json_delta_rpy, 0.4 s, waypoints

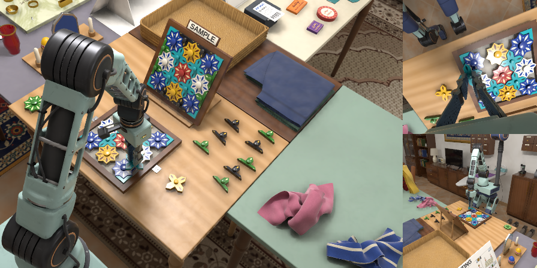R 397 134 83, 0 0 -100, 9 100 0, 13. Base. Camera -65 -393 1142, 50 33 -80, 65 -76 9

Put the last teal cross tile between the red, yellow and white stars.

{"arm": {"position": {"x": 13.2, "y": 58.2, "z": -9.6}, "rotation": {"roll": 0.3, "pitch": -0.4, "yaw": -0.5}, "grip": 0.06}, "base": {"forward": 0.0, "left": 0.1, "turn_left": 0.0}}
